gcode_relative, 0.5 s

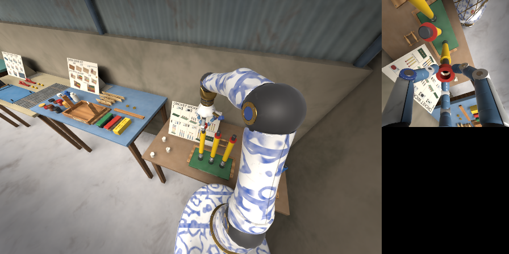R 492 90 405, 0 0 -100, -24 97 0, 30, tips 0 -23 146, 20 11 146, -20 12 146. Base. Camera 19 153 918, 66 2 -75, 2 -100 0

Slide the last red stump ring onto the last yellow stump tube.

G91 G1 X0.6 Y0.1 Z-38.6 A0.0 B0.0 C0.0 S15.6
